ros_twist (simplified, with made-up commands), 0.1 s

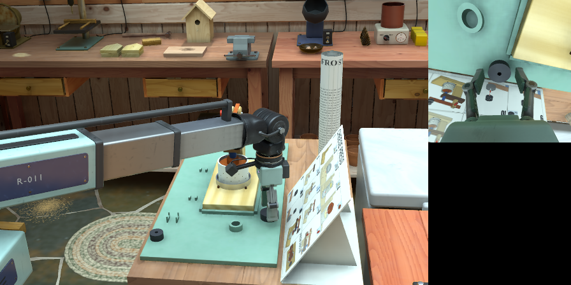R 594 -529 736, 0 1 -100, 97 26 0, 62. Base. Camera -651 -623 1487, 90 16 -41, 16 -99 -5

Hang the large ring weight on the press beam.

twist: {linear: {x: 0.000, y: -0.001, z: -0.012}, angular: {x: 0.00, y: 0.00, z: 0.00}}
gripper: {position: 0.062}
cmd_vel: {linear: {x: 0.000, y: 0.000}, angular: {z: 0.00}}
